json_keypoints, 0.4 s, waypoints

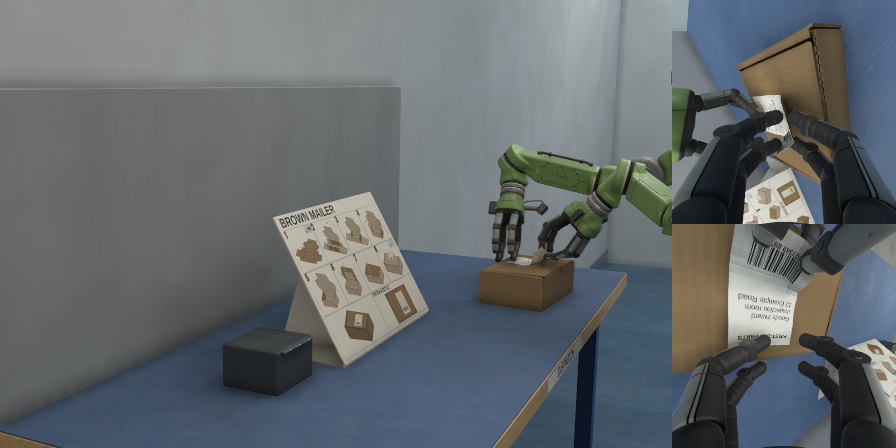R 539 -1 943, -10 55 -83, -14 81 56, 30, tips 19 -22 145, 18 25 146, -18 24 146, -18 -30 148. L 434 -17 956, 68 -1 -73, -69 33 -64, 5, tips 18 13 146, 18 -9 145, -18 -10 145, -18 15 148. Base. Camera -115 1922 1350, 50 -85 -17, -86 -51 0
{"right": {"points": [550.8, -67.5, 1041.8, 542.2, -21.4, 928.5, 535.3, 19.7, 956.9], "thumb": [18.6, -21.8, 144.9], "index": [18.4, 24.6, 146.4], "middle": [-18.4, 24.2, 146.4], "ring": [-18.4, -29.7, 147.8]}, "left": {"points": [352.1, -16.0, 1043.7, 425.0, -12.6, 947.6, 442.6, -21.0, 964.0], "thumb": [17.9, 12.5, 146.0], "index": [18.4, -9.0, 145.2], "middle": [-18.4, -9.7, 145.2], "ring": [-18.4, 14.9, 148.4]}, "base": [0.0, 0.0, 0.000]}

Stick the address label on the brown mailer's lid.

{"right": {"points": [549.1, -69.1, 1031.8, 541.9, -28.8, 913.8, 532.1, 27.0, 953.8], "thumb": [17.4, -40.9, 149.5], "index": [18.4, 25.2, 146.5], "middle": [-18.4, 24.9, 146.5], "ring": [-18.4, -25.1, 146.6]}, "left": {"points": [347.1, -16.3, 1048.9, 416.4, -11.5, 949.6, 439.4, -22.7, 970.7], "thumb": [17.9, 14.5, 146.1], "index": [18.4, -14.9, 146.1], "middle": [-18.4, -14.7, 146.2], "ring": [-18.4, 14.2, 145.3]}, "base": [-0.4, -0.5, 0.000]}
